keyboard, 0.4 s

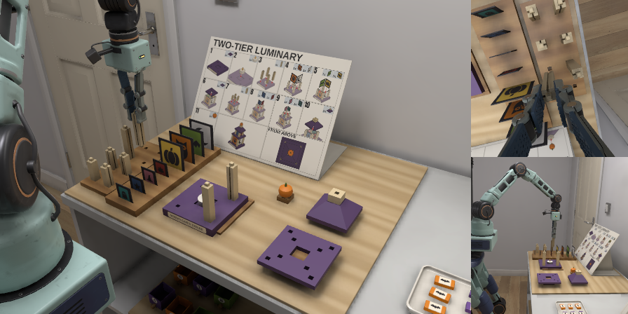R -259 479 995, 0 100 0, -83 0 56, 17. Base. Camera 1447, -1 53 85, 100 3 0

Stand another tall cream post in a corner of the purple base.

> d40 r56 s31 x9
